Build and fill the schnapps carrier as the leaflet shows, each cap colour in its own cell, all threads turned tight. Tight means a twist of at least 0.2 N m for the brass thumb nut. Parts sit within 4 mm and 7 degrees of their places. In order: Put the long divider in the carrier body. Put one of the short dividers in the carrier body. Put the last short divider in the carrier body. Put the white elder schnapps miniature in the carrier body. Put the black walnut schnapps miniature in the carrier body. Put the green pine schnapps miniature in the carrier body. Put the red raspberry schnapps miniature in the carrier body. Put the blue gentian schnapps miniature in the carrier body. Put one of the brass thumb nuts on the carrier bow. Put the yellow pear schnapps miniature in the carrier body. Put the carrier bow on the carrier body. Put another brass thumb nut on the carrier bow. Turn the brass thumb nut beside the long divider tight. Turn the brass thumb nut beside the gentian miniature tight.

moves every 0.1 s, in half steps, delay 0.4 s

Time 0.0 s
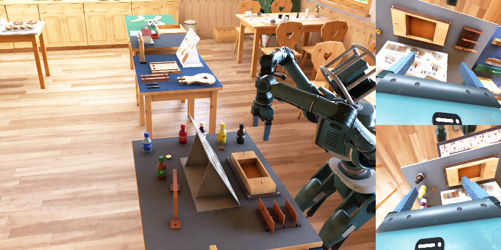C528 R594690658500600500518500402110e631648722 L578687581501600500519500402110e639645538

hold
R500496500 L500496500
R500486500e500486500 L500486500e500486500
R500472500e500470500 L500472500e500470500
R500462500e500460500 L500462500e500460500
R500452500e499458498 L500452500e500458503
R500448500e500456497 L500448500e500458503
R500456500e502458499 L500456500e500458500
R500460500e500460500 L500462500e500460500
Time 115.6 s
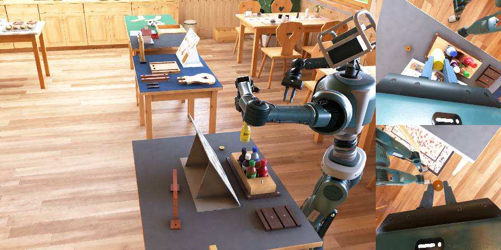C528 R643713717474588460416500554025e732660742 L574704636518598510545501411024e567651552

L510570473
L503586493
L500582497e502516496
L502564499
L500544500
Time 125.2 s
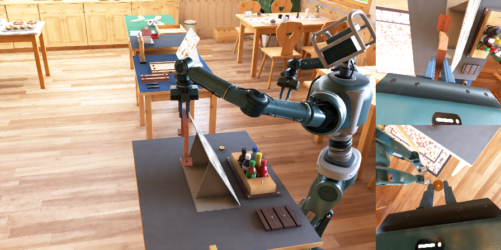C528 R637713716474588460416500554025e726660741 L499667586500600500600500508015e562638554

L604514555502498499500e522484455
L603542547500496497500e513504456
L599562537
L592580528500498497500
L583590519502498499500
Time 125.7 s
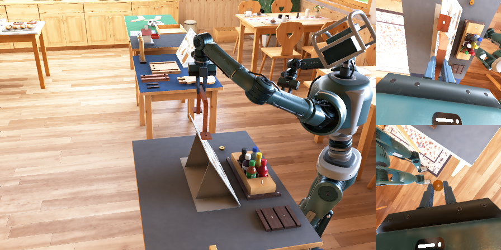C528 R637713716474588460416500554025e726660741 L519650602499600500599501512015e567627553

L581594516502496499500
L581596516e501524477
L579596514500498497500
L581596513500496497500
L581596513
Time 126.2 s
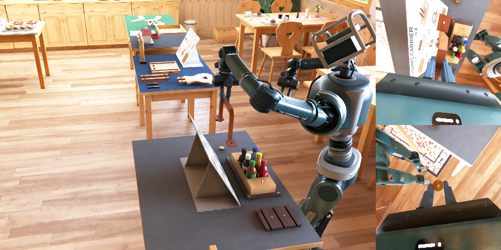C528 R637713716474588460416500554025e726660741 L544668611499600499599501515015e569632542

L578592513502498499500
L569582514502498499500
L557570511e487508527
L536554506499498498500
L518536502
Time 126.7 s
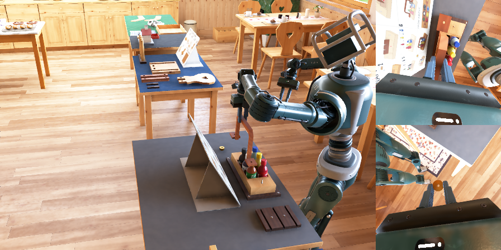C528 R637713716474588460416500554025e726660741 L566694615500600499598501518015e568639540

L506518501
L500506500
hold
hold
L499500498
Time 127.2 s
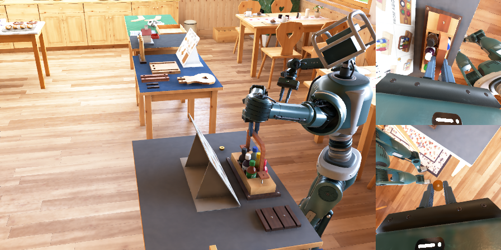C528 R637713716474588460416500554025e726660741 L579712617500600499598500520015e564642545

L498504497500502500500
L496508498
L495510496
L496510498
L499510498
L500510500
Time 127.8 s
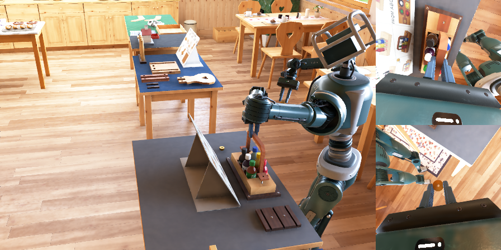C528 R637713716474588460416500554025e726660741 L579713617500600500598500519015e564642545

L500510500
L500510500
L500508500
L500508500
L500510500
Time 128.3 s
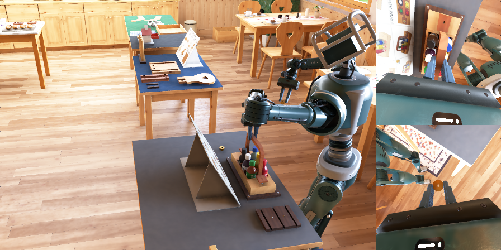C528 R637713716474588460416500554025e726660741 L578715617500600500598500519015e564644544

L500510500
L500510500
L500510500
L500510500
L500500500
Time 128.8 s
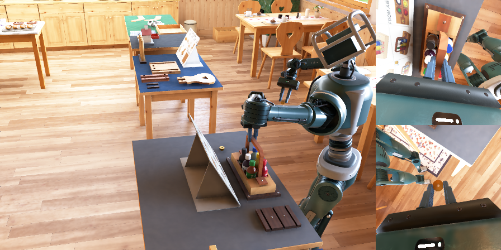C528 R637713716474588460416500554025e726660741 L578718617500600500598500519015e564645545

hold
hold
hold
hold
hold
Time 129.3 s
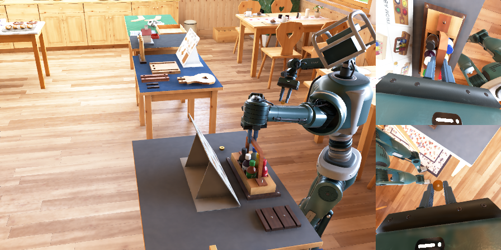C528 R637713716474588460416500554025e726660741 L578720617500600500598500519015e563646545

L500500500500500500517
hold
hold
hold
L500498500
L500484500
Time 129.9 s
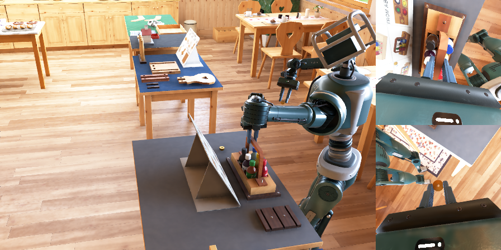C528 R637713716474588460416500554025e726660741 L578720617500600500598500519024e563646545

L500464500
L502448499
L503442500
L500450500
L498466501
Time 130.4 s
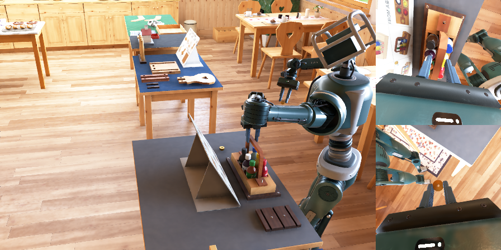C528 R637713716474588460416500554025e726660741 L578717617500600500598500519032e563645545

L500484500500500500500
hold
L500500500
hold
hold
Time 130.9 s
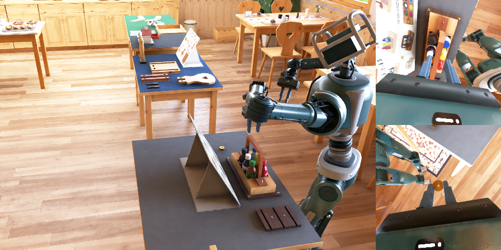C528 R637713716474588460416500554025e726660741 L578706617500600500598500519032e565641543

B500498502
B500495506
B500491511
B500488516
B501484521
B501481525
B501477529
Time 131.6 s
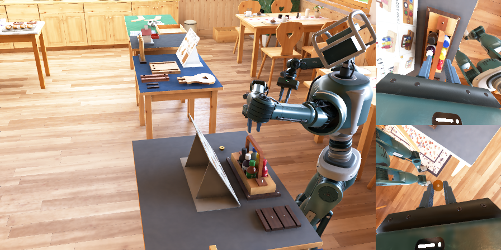C528 R636713716475588460415500553025e725660742 L579705617500600500598500520032e567641543

B501475533
B501472537
B502470540
B502467542
B502465545
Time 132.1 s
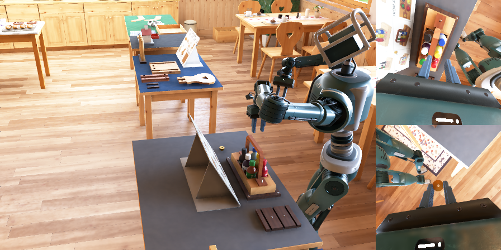C528 R632713721479588458411500545025e719660754 L584705617500600500596500529032e578641542

B502464547
B502464548
B502463549
B503462549
B503462549
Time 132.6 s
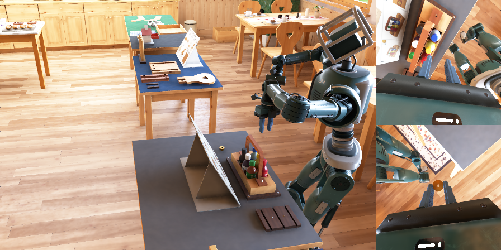C528 R624713729486588455405500530025e704660774 L593705618500600500590500544032e598641543

B502463549
B502464548
B502464546
B502466544
B502468542
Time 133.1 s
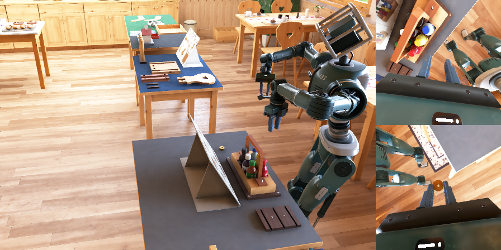C528 R612713735495588453401500512025e683660796 L603705621500600500580500560032e622641548

B502470539
B501472536
B501475533
B501478529
B501481524
